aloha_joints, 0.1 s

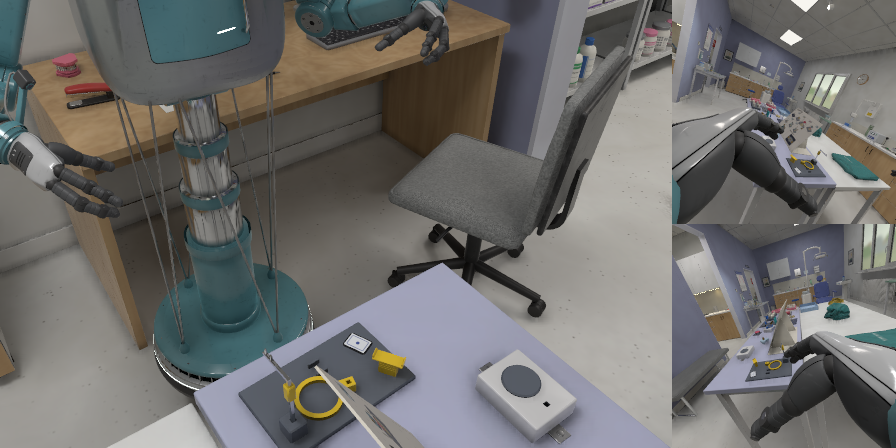R joints -6 24 16 113 72 -61 17, 425 -257 1070, 16 81 -57, 99 -15 7, 96, tips 15 -12 123, 21 106 124, 4 106 125. L joints -13 14 40 118 92 -73 7, 354 306 1131, 26 -90 -36, -96 -20 -18, 96, tips 15 12 123, 21 -106 124, 4 -106 125. Torso joints 466. Base. Camera 1245 -319 1594, -69 37 -63, 48 88 -1
[-0.230, 0.236, 0.701, 2.064, 1.606, -1.270, 0.127, 1.00, 0.015, 0.012, 0.123, 0.021, -0.106, 0.124, 0.004, -0.106, 0.125, -0.099, 0.417, 0.285, 1.964, 1.255, -1.057, 0.298, 1.00, 0.015, -0.012, 0.123, 0.021, 0.106, 0.124, 0.004, 0.106, 0.125, 0.466, 0.000, 0.000, 0.000]

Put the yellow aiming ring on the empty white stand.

[-0.227, 0.239, 0.700, 2.057, 1.607, -1.270, 0.126, 1.00, 0.015, 0.012, 0.123, 0.021, -0.106, 0.124, 0.004, -0.106, 0.125, -0.095, 0.417, 0.281, 1.964, 1.251, -1.057, 0.302, 1.00, 0.015, -0.012, 0.123, 0.021, 0.106, 0.124, 0.004, 0.106, 0.125, 0.466, 0.012, 0.014, -0.051]
